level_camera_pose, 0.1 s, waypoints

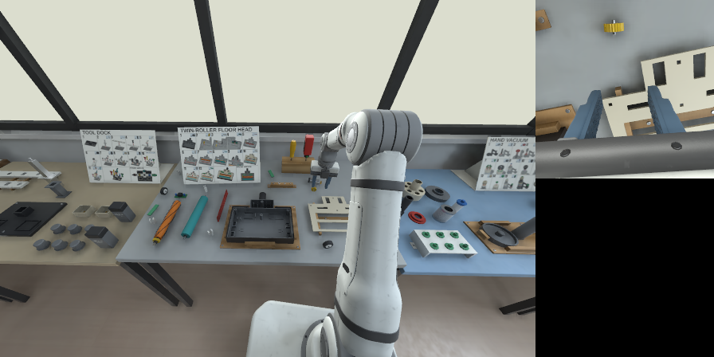R 242 572 603, 0 100 0, 99 0 -15, 48. Base. Camera 678, 0 66 75, 100 0 0
R561643401500600500599500485048 B500500500

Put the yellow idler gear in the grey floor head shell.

R560653413500600500599500488038
